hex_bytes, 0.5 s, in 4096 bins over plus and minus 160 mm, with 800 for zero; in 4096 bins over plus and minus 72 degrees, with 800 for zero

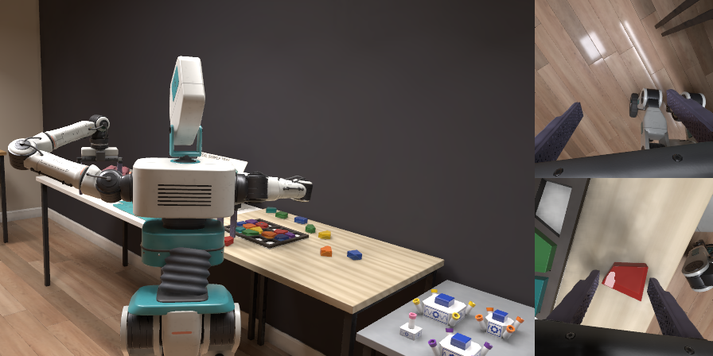R -137 629 1904, 0 100 -1, -54 0 -84, 74. L -623 429 1789, 0 100 0, 92 0 40, 128. Base. Camera 656, 1 19 98, 100 -5 0

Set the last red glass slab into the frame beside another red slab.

8018037BF800800800935800800800800800800000800800800
